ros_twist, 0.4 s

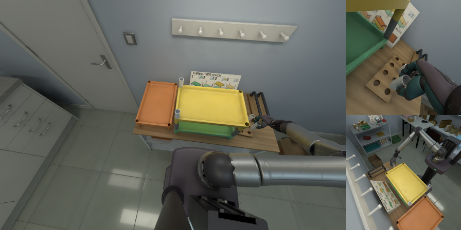R 450 -417 159, 0 0 -100, 100 5 0, 26, tips 15 24 124, 24 65 125, 7 65 125, -10 40 62, -21 40 56. Base. Camera 6 159 958, 48 7 -87, 14 -99 0

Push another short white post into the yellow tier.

twist: {linear: {x: 0.115, y: 0.099, z: 0.191}, angular: {x: 0.00, y: 0.00, z: -0.02}}
gripper: {position: 0.011}
thumb: {thumb_x: 0.000, thumb_y: 0.000, thumb_z: 0.000}
index: {index_x: 0.000, index_y: 0.000, index_z: 0.000}
middle: {middle_x: 0.000, middle_y: 0.000, middle_z: 0.000}
ring: {ring_x: 0.000, ring_y: 0.003, ring_z: -0.010}
little: {little_x: -0.001, little_y: -0.001, little_z: -0.003}
cmd_vel: {linear: {x: 0.000, y: 0.000}, angular: {z: 0.000}}
